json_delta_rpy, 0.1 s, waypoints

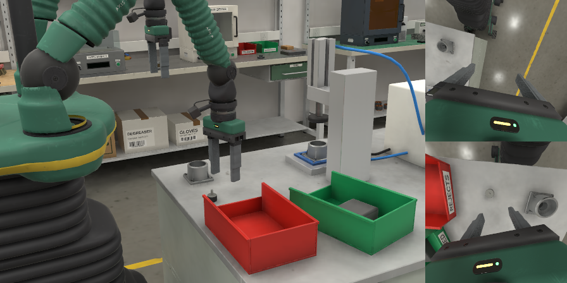R 456 -133 900, 0 0 -100, -30 95 0, 66. L 421 278 1109, 0 0 -100, 0 100 0, 110. Base. Camera 4 -1142 1341, 37 88 -31, 92 -40 -4

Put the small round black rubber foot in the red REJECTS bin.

{"right": {"position": {"x": -44.6, "y": -20.8, "z": -9.3}}, "left": {"position": {"x": -0.7, "y": -1.2, "z": 0.6}, "rotation": {"roll": 0.0, "pitch": -0.1, "yaw": 0.0}}, "base": {"forward": 0.3, "left": -0.6, "turn_left": 0.1}}
